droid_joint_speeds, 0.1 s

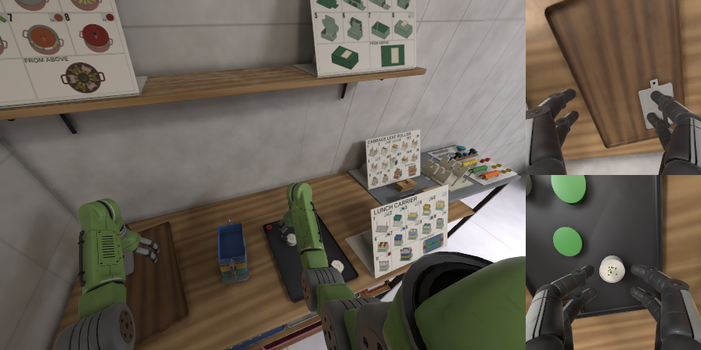R joints 14 20 10 75 131 133 36, 545 -315 925, 0 1 -100, 17 99 0, 51, tips 19 -34 147, 18 34 147, -18 34 146, -18 -34 146. L joints 10 14 52 38 133 130 24, 588 289 1000, 0 0 -100, 15 99 0, 106, tips 18 61 146, 18 -61 146, -18 -61 147, -18 61 147. Torso joints 832. Base. Camera 115 -28 1688, 72 -25 -65, -32 -95 0

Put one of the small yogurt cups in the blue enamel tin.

[0.02, 0.05, -0.23, -0.11, 0.34, -0.55, 0.33, 0.59, 0.000, 0.000, 0.000, 0.000, 0.000, 0.000, 0.000, 0.000, 0.000, 0.000, 0.000, 0.000, 0.00, 0.00, 0.00, 0.00, 0.00, 0.00, 0.00, 0.16, 0.000, 0.000, 0.000, 0.000, 0.000, 0.000, 0.000, 0.000, 0.000, 0.000, 0.000, 0.000, 0.000, 0.000, 0.000, 0.00]
